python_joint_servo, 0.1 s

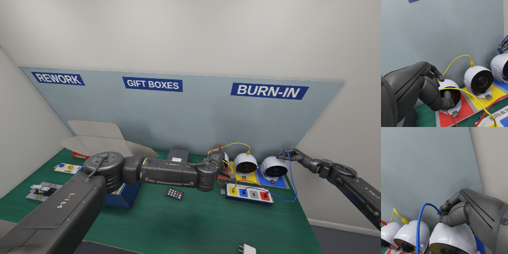R joints 4 64 -11 62 -28 49 155, 506 -488 951, 33 86 -39, 94 -34 5, 0, tips 10 31 105, 20 43 106, 4 45 106, -8 36 47, -19 35 43. L joints 70 7 -99 102 7 -63 109, 470 -187 975, 21 -48 -85, -92 21 -34, 15, tips 14 -20 91, 14 -59 91, 5 -37 63, -8 -34 56, -18 -33 50. Torso joints 778. Base. Camera 138 -9 1460, 78 -6 -63, -8 -100 0
right.servo_j([0.066, 1.116, -0.184, 1.085, -0.493, 0.858, 2.701])
right.gripper.move(0.000)
right.move_thumb(0.010, 0.031, 0.105)
right.move_index(0.020, 0.043, 0.106)
right.move_middle(0.004, 0.045, 0.106)
right.move_ring(-0.008, 0.036, 0.047)
right.move_little(-0.019, 0.035, 0.043)
left.servo_j([1.230, 0.122, -1.722, 1.779, 0.130, -1.094, 1.898])
left.gripper.move(0.015)
left.move_thumb(0.014, -0.020, 0.091)
left.move_index(0.014, -0.059, 0.091)
left.move_middle(0.005, -0.037, 0.063)
left.move_ring(-0.008, -0.034, 0.056)
left.move_little(-0.018, -0.033, 0.050)
torso.move(0.778)
base.move(0.000, 0.000, 0.000)

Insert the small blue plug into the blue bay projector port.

right.servo_j([0.089, 1.105, -0.197, 1.066, -0.504, 0.863, 2.701])
right.move_thumb(0.014, 0.051, 0.097)
right.move_index(0.017, 0.032, 0.101)
right.move_middle(0.004, 0.034, 0.101)
left.servo_j([1.230, 0.121, -1.722, 1.776, 0.132, -1.092, 1.897])
left.gripper.move(0.016)
left.move_thumb(0.014, -0.019, 0.090)
left.move_index(0.015, -0.058, 0.091)
left.move_middle(0.006, -0.037, 0.063)
left.move_ring(-0.008, -0.034, 0.055)
